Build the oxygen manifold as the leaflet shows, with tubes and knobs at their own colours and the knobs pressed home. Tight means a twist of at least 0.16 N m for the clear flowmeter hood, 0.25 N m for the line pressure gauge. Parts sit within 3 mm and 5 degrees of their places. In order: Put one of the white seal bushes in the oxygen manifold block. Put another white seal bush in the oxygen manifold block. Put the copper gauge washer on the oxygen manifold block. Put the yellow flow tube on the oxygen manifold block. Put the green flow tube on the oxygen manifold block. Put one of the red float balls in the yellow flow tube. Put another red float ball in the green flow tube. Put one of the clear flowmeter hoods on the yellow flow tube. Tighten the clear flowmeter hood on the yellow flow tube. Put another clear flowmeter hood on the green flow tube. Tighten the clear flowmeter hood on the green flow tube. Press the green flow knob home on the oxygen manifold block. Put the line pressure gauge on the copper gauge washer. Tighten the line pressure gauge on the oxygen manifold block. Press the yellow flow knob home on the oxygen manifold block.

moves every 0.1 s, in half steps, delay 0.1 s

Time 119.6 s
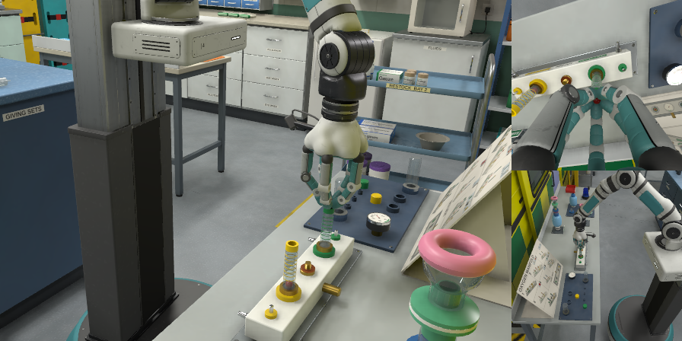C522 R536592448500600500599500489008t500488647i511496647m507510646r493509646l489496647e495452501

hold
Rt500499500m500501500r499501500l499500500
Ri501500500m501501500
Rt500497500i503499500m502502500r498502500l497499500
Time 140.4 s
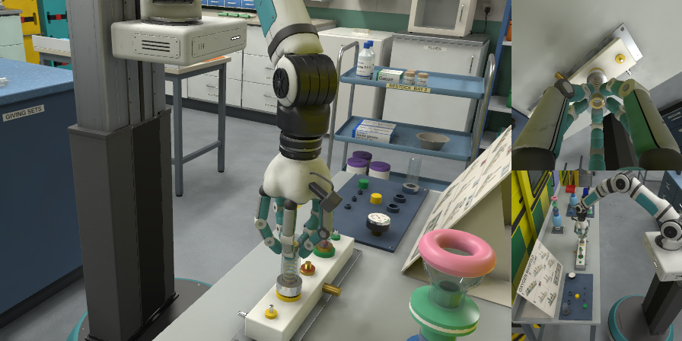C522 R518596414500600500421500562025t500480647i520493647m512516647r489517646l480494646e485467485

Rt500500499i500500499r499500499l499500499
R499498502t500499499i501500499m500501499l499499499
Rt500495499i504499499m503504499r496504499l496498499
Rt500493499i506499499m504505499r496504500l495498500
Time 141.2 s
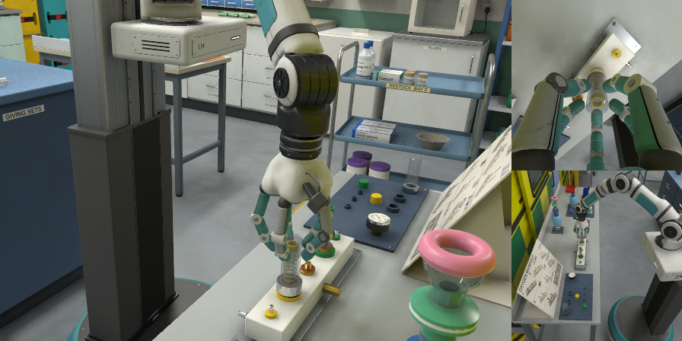C522 R518596415500600500422500562039t500472647i526492646m516522646r484522646l474492647e485467485

R499496502498392499500
R499496502498394499500
R499498502500394500500
R498498503502392501500
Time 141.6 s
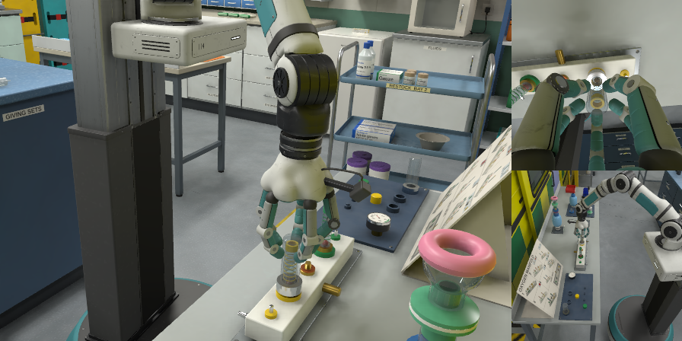C522 R518596414500600500401500488038t500473646i526492647m516521646r484522646l475492647e485467485

R498498503500392500500
R499498502500392500500
R499498502500392500500
R500498503500392500500
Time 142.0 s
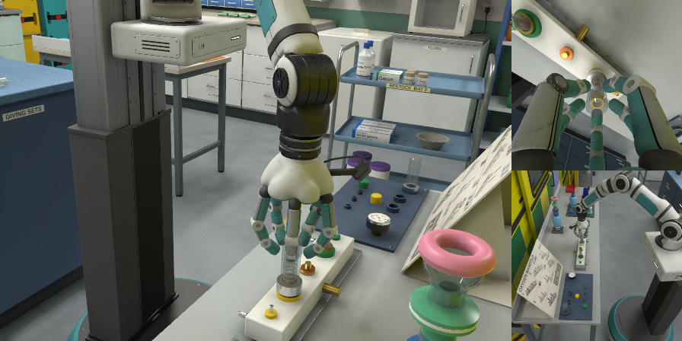C522 R518596415500600500440500420038t500473646i526492647m516521646r484522646l475492647e485467485

R500496503500394500500
R499498502500394500500
R499498502500392500500
R498498503500392500500
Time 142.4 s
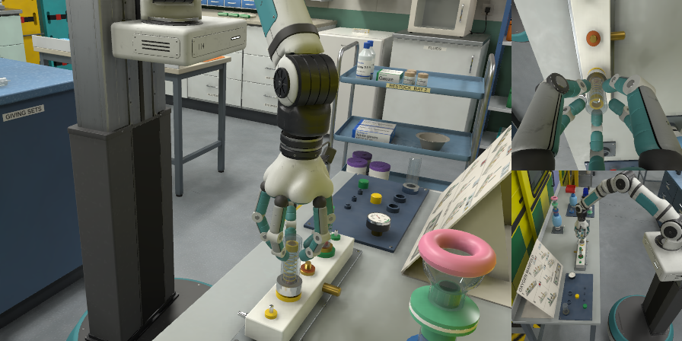C522 R518596415500600500515500401038t500473646i526492647m516521646r484522646l475492647e485467485

R498496503500392500500
R499498502500392500500
R499498502500394500500
R500498503500394500500
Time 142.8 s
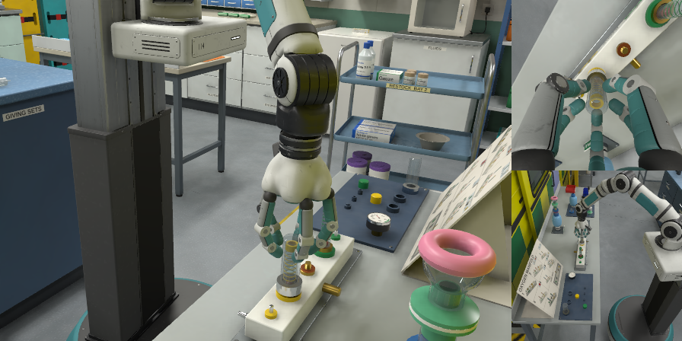C522 R518596415500600500582500443038t500473646i526492647m516521646r484522646l475492647e485467485

R500496503500392500500
R499498502500392500500
R498498503500392500500
R498498503500392500500
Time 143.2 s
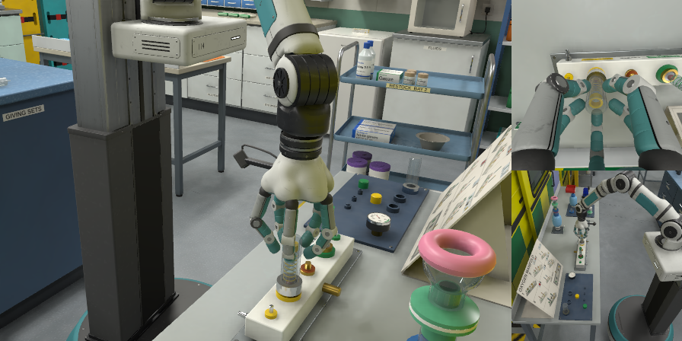C522 R518596415500600500598500519038t500473646i526492647m516521646r484522646l475492647e485467485

R499496502500400500500t500502500i497501500m499498500r501498500l503501500
R499498502500420500500t500505500i495502500m497497500r503496500l505501500
R499498502500450500500i495502500m497497500l505501500
R500498503498486499500t500505500i495502500m497496500r503496500l505502500
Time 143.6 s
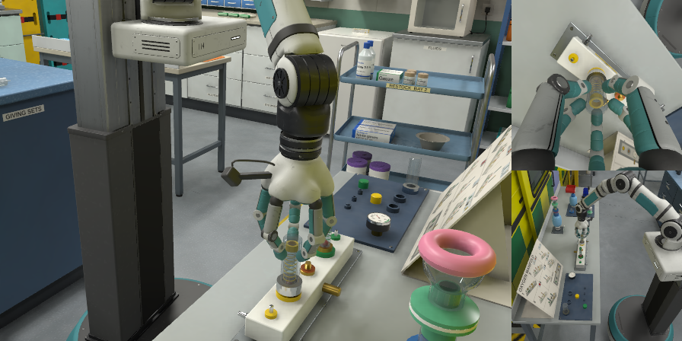C522 R518596415500600500562500579034t500475646i523492647m515520646r485520647l477493647e485467485

R500496503498526499500t500505500i494502500m498496500r503496500l505502500
R498496503500568500500t500499500i499500499m497496500r503496500l501500499
R498498503500594500500t500502499i497501498m498499499r501498499l503501498
R498500503500604500500t500507497i490504495m494493496r505493496l511503495
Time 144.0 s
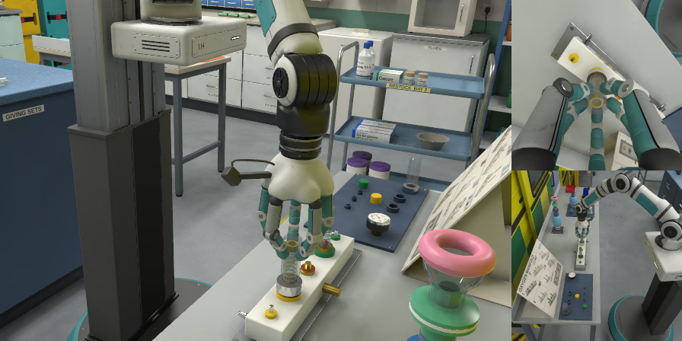C522 R518596414500600500573500568027t500479647i520493648m513517647r488517647l480494648e485467485

R499498502500604500500t500512495i484507492m491489492r508487492l518504491
R499498502500604500500t500514493i481508489m489485489r510484489l521505488
R500498503500606500500r510484489
R500498503500606500500t500512493m489486490
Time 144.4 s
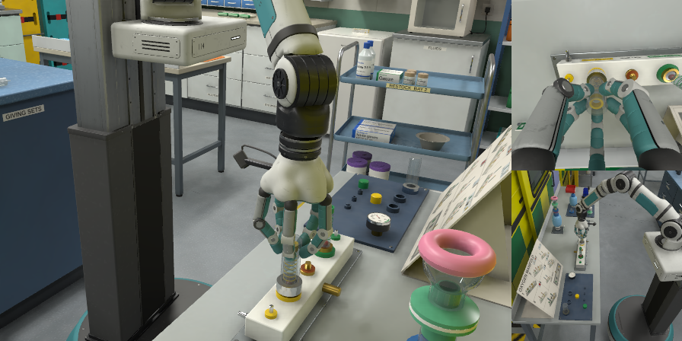C522 R518596414500600500600500498024t500480646i519493647m512516646r489516646l481495647e485467485

R500496503500606500500l520504489
R498496503500606500500l520503489
R498496503500604500500
R499496502500604500500
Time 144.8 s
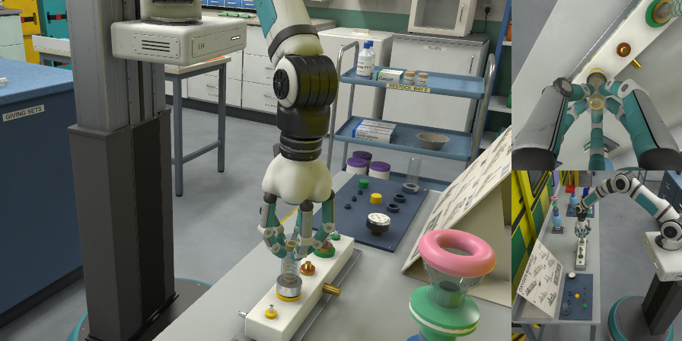C522 R518597415500600500569500427023t500480646i518493647m512516646r489516646l481495647e485467485

R500496503500606500500
R499496504498606499500
R499496504498604499500
R499496502500604500500
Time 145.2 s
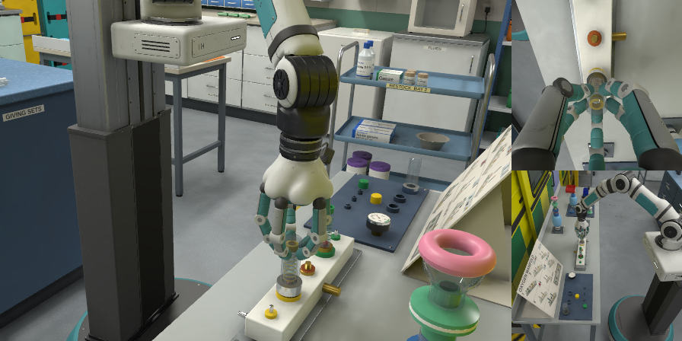C522 R518597415500600500498500400023t500480646i518493647m511516646r489516646l481495647e485467485

R499496502500606500500i483509490r509484490l520503489
R500496503500606500500
R500496503500606500500
R499496504500606500500
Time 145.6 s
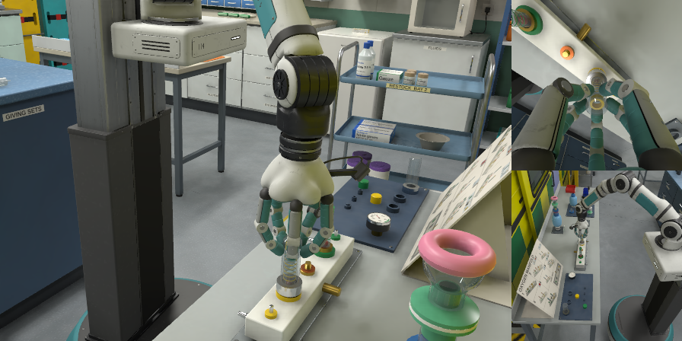C522 R518597415500600500428500431023t500480646i519494647m511516646r489516646l481494647e485468485

R499496504500604500500
R499496502500604500500
R499496502500606500500
R499496504499606502500t500508496i488505493m494490494r506489493l514502493
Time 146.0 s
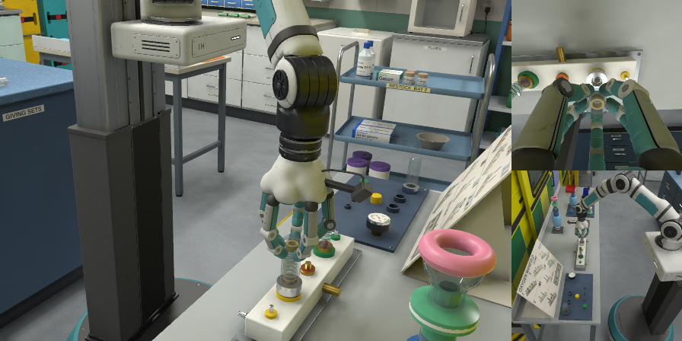C522 R518597414500600501400500502023t500480646i519494647m511516646r489516646l481494647e485468484

R499496504499604502500t500502499i497501499m498498499r502497499l503501499
R500496503500594500500t500499500i501500500m500501500r500501500l499500500
R499498502498558499500r499500500
Rm500501499r499500499
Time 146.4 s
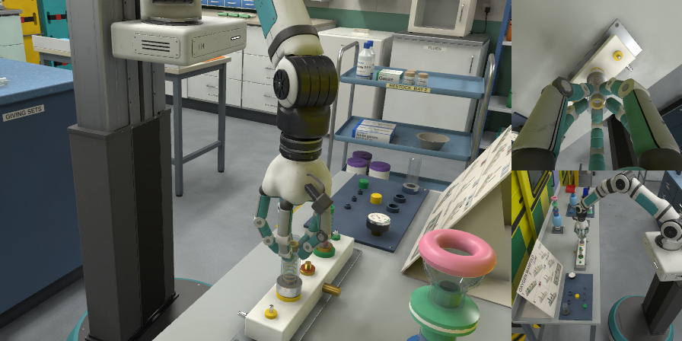C522 R518597415500600500428500570026t500479646i520493647m513517647r489517647l480495647e485468485

Rt500499499i501500499r499500499l500499499
R499498504500500500500t500496500i504500500m502503500r497502500l497498500
Rt500495500i506499499m503504500r496504500l495497499
Ri505499500m502503500
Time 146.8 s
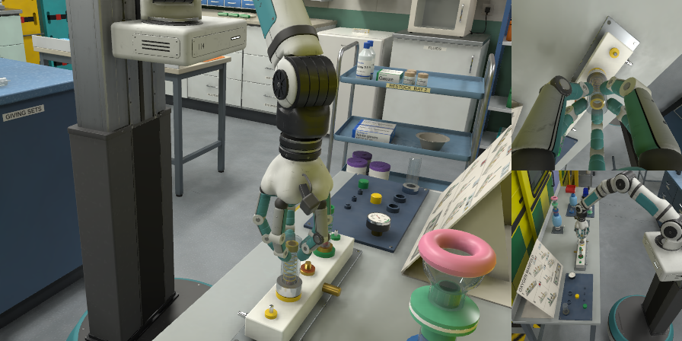C522 R518597415500600500435500576031t500476646i522492647m514519646r486519646l478493647e485467485

R499498502500490500500i502499500r499502500l498499500
R499498502500452500500
R499498502500412500500
R499496502500396500500
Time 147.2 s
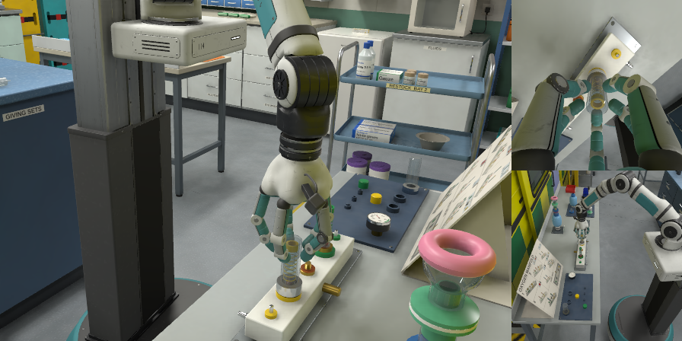C522 R518597415500600500424500565037t500474646i526492647m515521646r484522646l475492647e485467485

R499496502500394500500
R499498502500392500500
R499498502500392500500
R498498503500392500500
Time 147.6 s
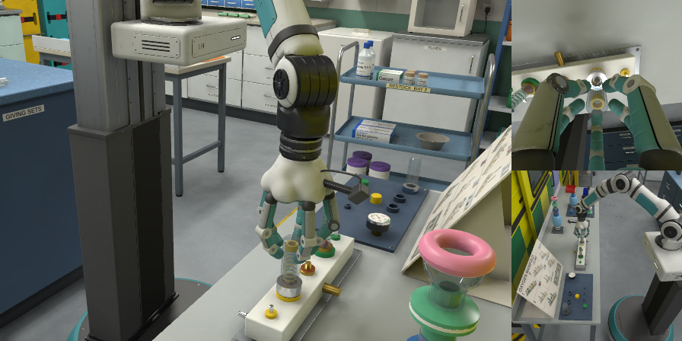C522 R518597415500600500400500492037t500473646i526491647m515521646r485522646l475492647e485468485

R499496502500392500500
R499496502500392500500
R500498503500392500500
R499498504500394500500
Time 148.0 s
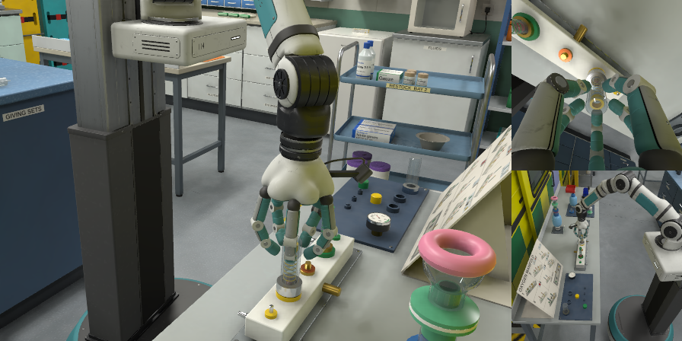C522 R518597414500600500437500423037t500473646i526491647m515521646r485522646l475492647e485467485

R498498503500394500500
R499498502500392500500
R499498502500392500500
R499498502500392500500
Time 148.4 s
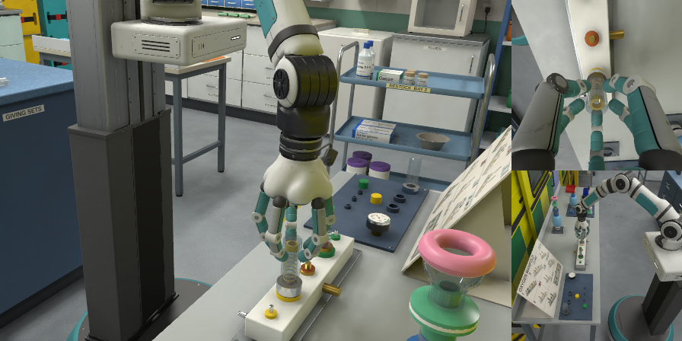C522 R518597415500600500511500401037t500473646i526491647m515521646r485522646l475492647e485467485

R499496502500392500500
R499498502500394500500
R499498502500394500500
R498498503500392500500
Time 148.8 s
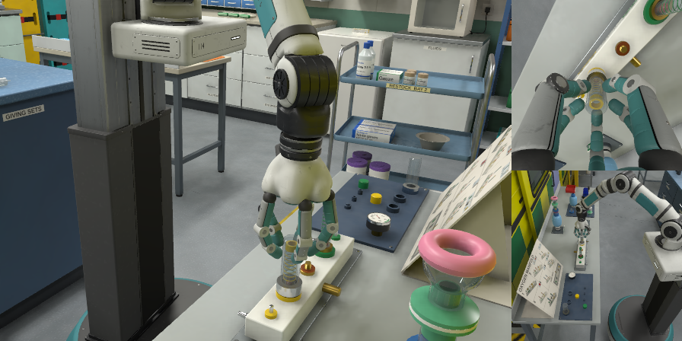C522 R518597414500600500579500439037t500473646i526491647m515521646r485522646l475492647e485467485

R499496504500392500500
R500496503500392500500
R499498502500392500500
R499498502500394500500
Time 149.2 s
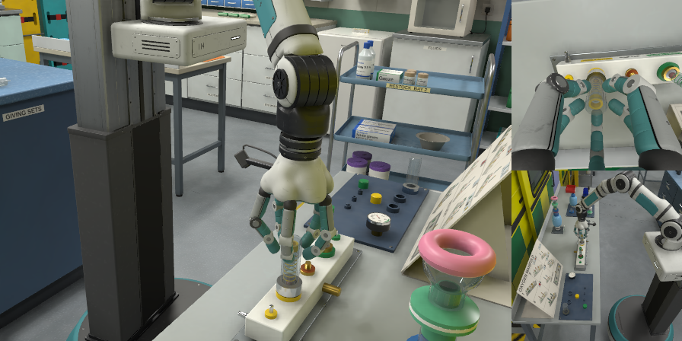C522 R518597415500600500599500515037t500473646i526491647m515521646r485522646l475492647e485467485

R499498502500398500500t500501500i498501500m500499500r501499500l502501500
R499498502500416500500t500504500i495502500m498497500r502496500l505501500
R498498503500442500500
R499496502500478500500t500504500i495502500m498497500r503496500l505501500
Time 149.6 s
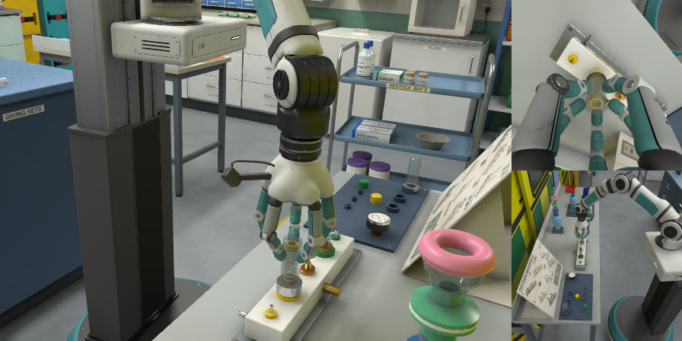C522 R518597415500600500564500577035t500475646i524492647m515521646r485521646l476493647e485468484

R499496502498516499500t500504500i495502500m498497500r503496500l505502500
R500498503498560499500t500504500i495502500m498497500r503496500l505502500
R499498504500590500500t500499500i500500499m497497500r500499500l501500499
R499500504500602500500t500505497i491503495m495495496r504493495l509502495
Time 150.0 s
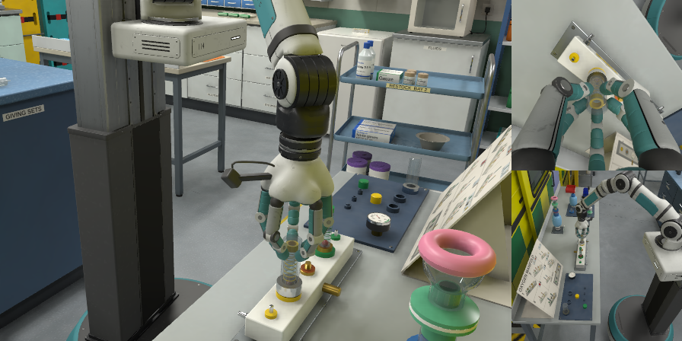C522 R518597414500600500571500571027t500479647i520493648m513518647r488517647l480494648e485467485

R499500502500604500500t500511494i484506490m491489492r509487491l517504490
R499498502500604500500t500515492i479508487m488485488r512482487l523506486
R499496502500604500500r512483489
R499496502500606500500i480508488m488486490l522505487
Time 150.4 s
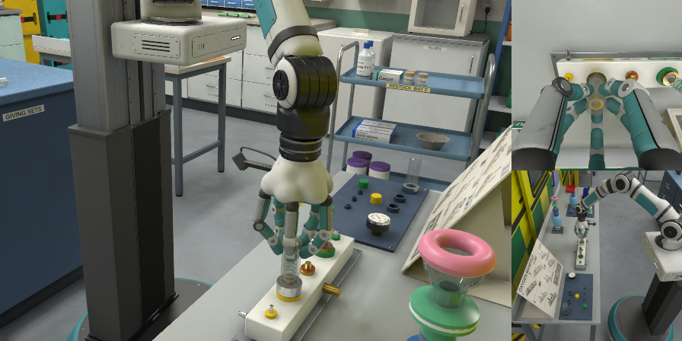C522 R518597415500600500600500502024t500480646i518493646m512516645r489516646l481495646e485468485

R498496503500606500500r511483489
R498496503500604500500l522504487
R499496502500604500500
R500496503500604500500
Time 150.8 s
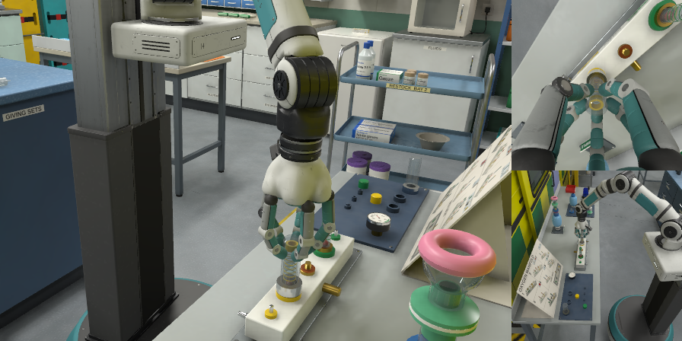C522 R518597415500600500572500431024t500480646i518493646m512516645r489516646l481495646e485468484

R499496504500604500500
R498496503500606500500
R498496503500606500500
R499496504498604499500
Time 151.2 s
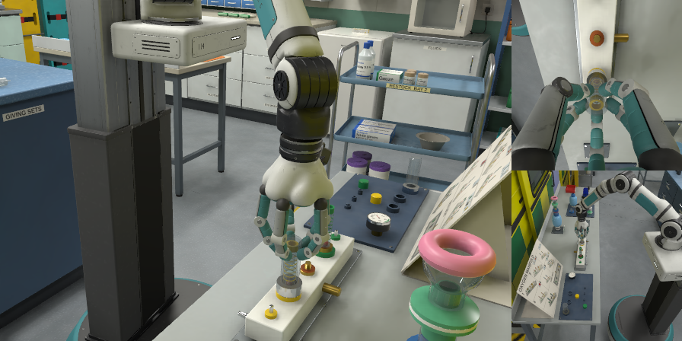C522 R518597414500600500503500400024t500480646i518493646m512516645r489516646l481495646e485468484

R499496504498604499500i481509488l523503487
R499496504500604500500
R500496503500604500500
R500496503500604500500
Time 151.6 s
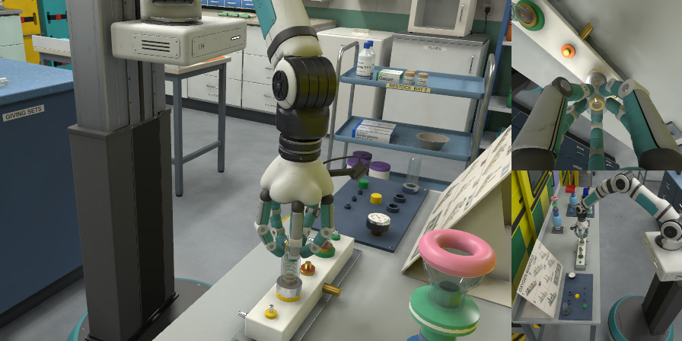C522 R518597415500600500432500427024t500480646i518494646m512516645r489516646l481495646e485468485

R500496503500606500500
R499496502500606500500i481511488m486487489r508481488l523499487
R499496502498606499500i482513488m484488489r505480489l523497488
R499496502498600499500i483516488m482490489r503478489l523495488
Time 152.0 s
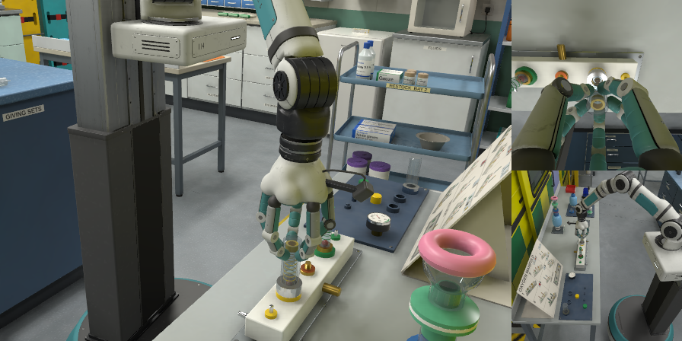C522 R518597415500600500400500495024t500481645i517489646m515513645r494518646l481498646e485468484

R499496502500564500500i485520488m480493490r499476489l524493488
Ri487522489m478496491r496474489l525488487
Ri489523489m477498491r494473488l526485487
hold
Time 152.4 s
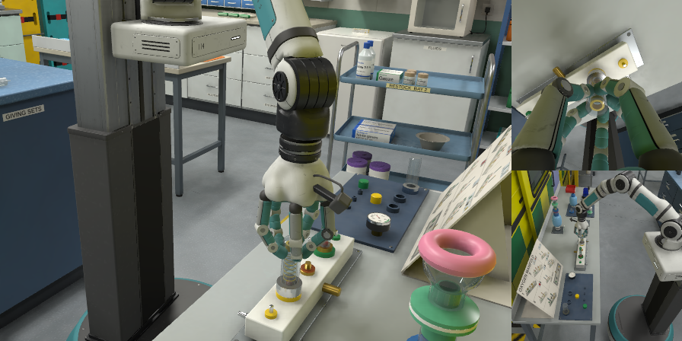C522 R518597414500600500408500540023t500481645i514488645m517509644r498520645l481502645e485468484

Rt500510495i489516492m483497494r498479492l521492491
R499496504500500500500t500503499i496505498m495499499r500494498l507498498
R499496504500492500500t500499500i500499500m500501500r500501500l499500500
R498496503500472500500r499500500
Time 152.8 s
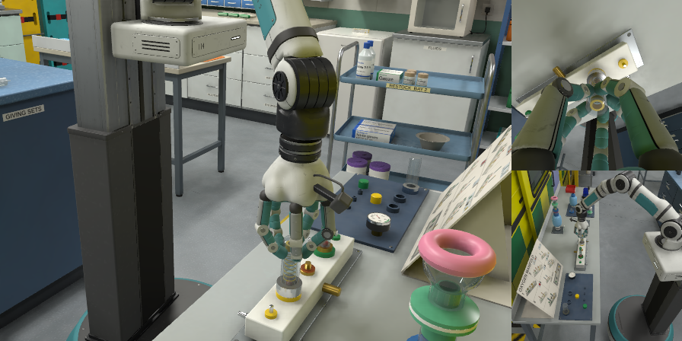C522 R518597414500600500407500538025t500480646i515487646m518509645r498521645l480502646e485468484

R498496503499452502500t500499500i501500500m500501500r498500500
R498498503500426500500m500501499l500499499
R499498504500406500500t500497499i502500499m501502499r498502499l498499499
R499498502500396500500t500496499i503499498m502503499r497503499l496499499
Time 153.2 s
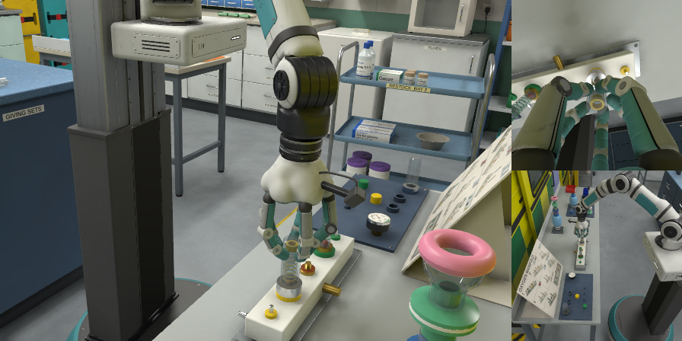C522 R518597415500600500400500504028t500478646i517486646m519511645r496522645l478501646e485468484

R499498502500394500500i503499499r498503500
R499498502500394500500t500499501r498502501
R499496502500394500500t500499501i504502501m498504501r495500501l498495501
R500496503500394500500i505504501m496506502r493498501l499494501
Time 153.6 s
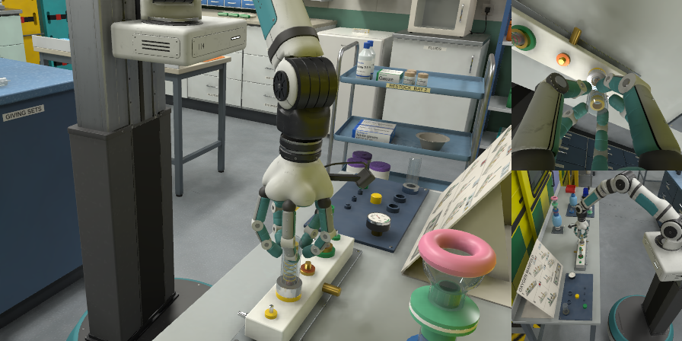C522 R518597415500600500427500432034t500475645i520486645m521514644r494524645l475500645e485468484

R500498503500394500500i504504501m496506502r493498501l500494501
R499498502501394498500t500499501i503503501r495499501l500496501
R499498502501402498500m499502501
R498498503500438500500r498500500
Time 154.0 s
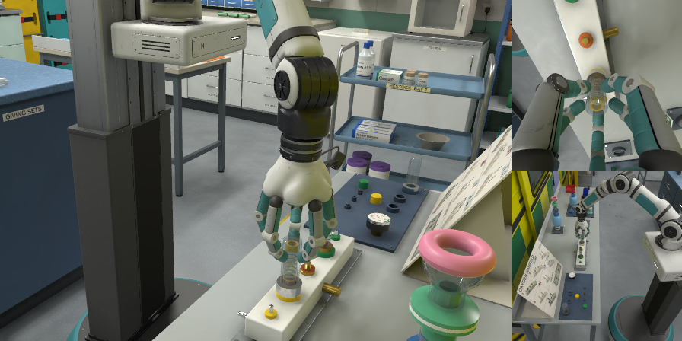C522 R518597415500600500506500400037t500474647i525491646m516520646r486522646l474493646e485468484

Ri501501500m500501500
Rm500501500r499500500
R499496502498500499500
hold
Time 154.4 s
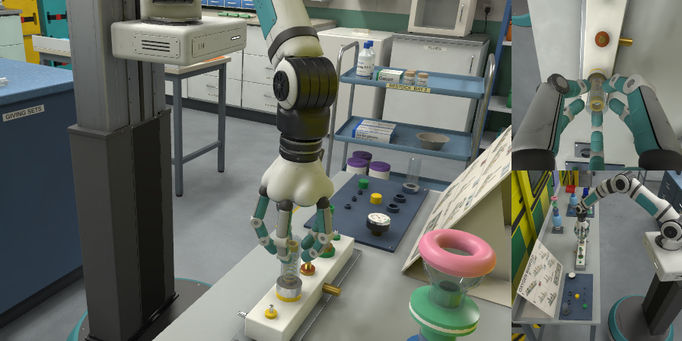C522 R518597415500600500524500403038t500473647i525492646m516521646r485522646l474492647e485468484

R499498502500500500500
hold
hold
R499472502
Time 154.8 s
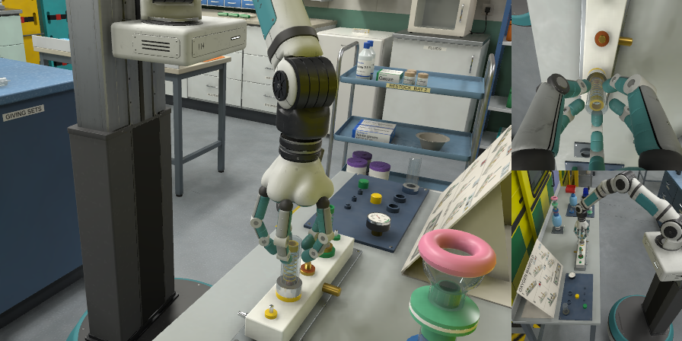C522 R518597415500600500524500403038t500473647i526492646m516522646r485522646l474492647e485468484

R503450507498498499500t500498500i501500501m501501501r499501501l499499500
R517444529491492496500t500497500i502499501m501502501r498502501l498499500
R531452556483484493500i502499500m501502500
R546464577476480488500r499501500
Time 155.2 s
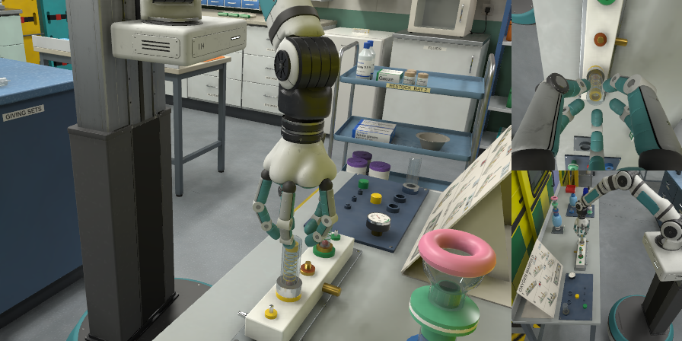C522 R520590417501600497527497404040t500472647i527491647m517522647r484523647l473492647e484461488

R554480590473480483500
R557490593471482482500
R557494593474482482500
R558496592475480480500
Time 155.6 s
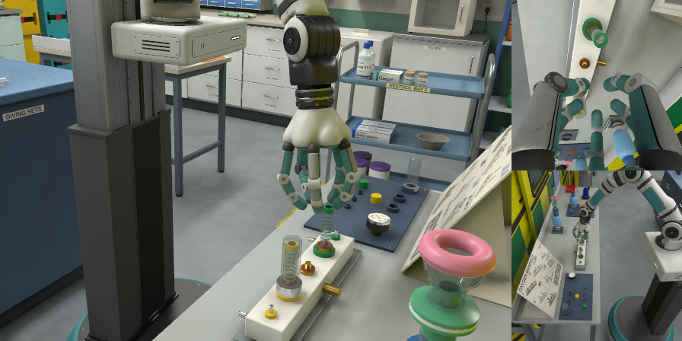C522 R531584434514597479539475411043t500470647i528491646m517524647r483524647l472491647e487446502

R558498592473480479500
R558498592474480477500
R559498593477480477500
R562500592478478475500
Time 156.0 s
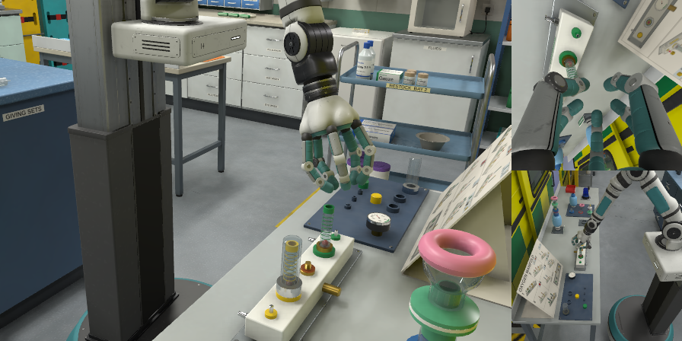C522 R544584453532588464545452425043t500470647i528491646m517524647r483524647l472491647e491440512

R559500590478478475500
R559500590487480481500
R557500589495480489500
R558500587503478500500
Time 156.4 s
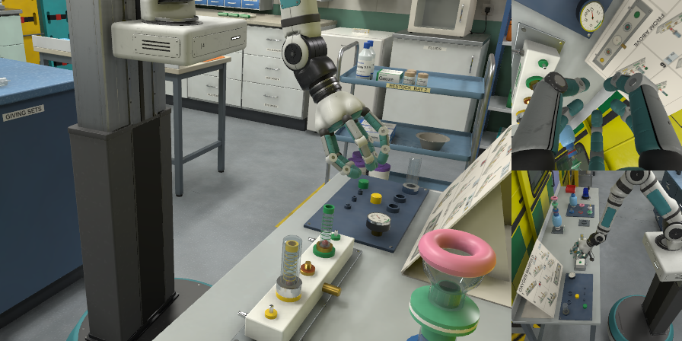C522 R558584473551575459547435440043t500470647i528491646m517524647r483524647l472491647e499441520

R560500586508478506500
R561500587512478514500
R561500587516480523500
R562498585517480529500
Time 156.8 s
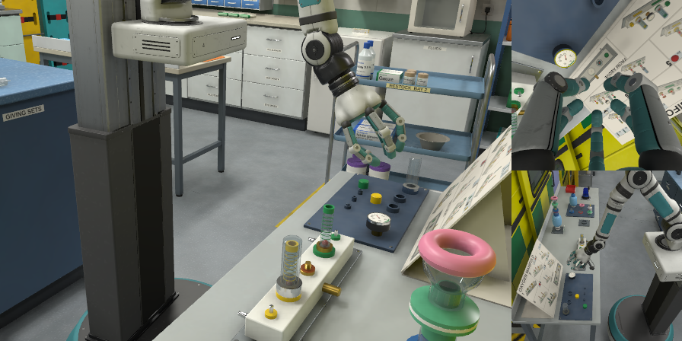C522 R571585492554579471558440445043t500470647i528491646m517524647r483524647l472491647e504440529

R561500587515478530500
R560500586514480532500
R561500587513480531500
R563500591510480531500
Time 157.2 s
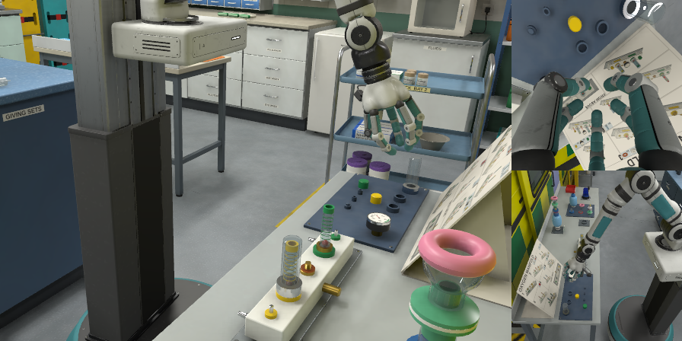C522 R584585511537592487577462450043t500470647i528491646m517524647r483524647l472491647e509441537

R562502590510480531500
R559502583509480533500
R552502576507480532500
R541502560504480525500
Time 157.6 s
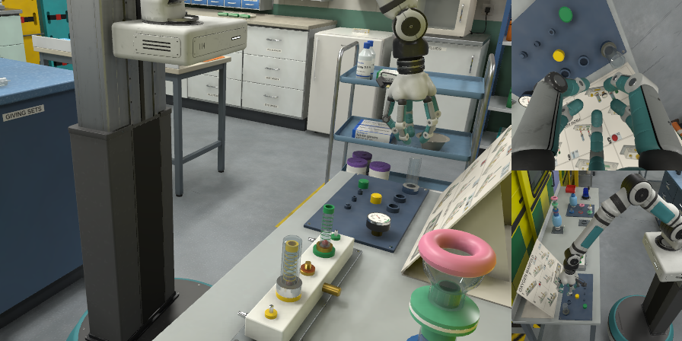C522 R597586531515599497591485461043t500470647i528491646m517524647r483524647l472491647e519450545

R528500544503482520500
R514498522502488511500
hold
hold
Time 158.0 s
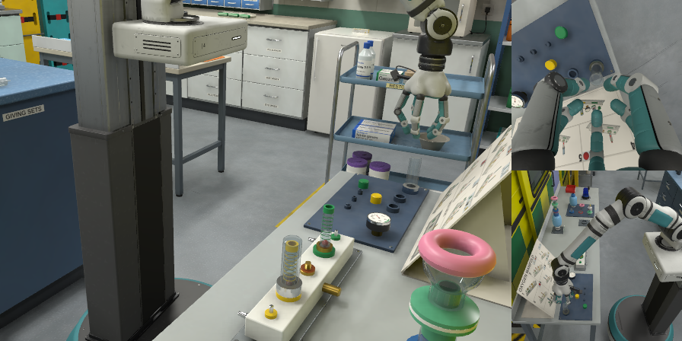C522 R604587541500600500596500472043t500470647i528491646m517524647r483524647l472491647e526458549

hold
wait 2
R497498498
hold
R497498498
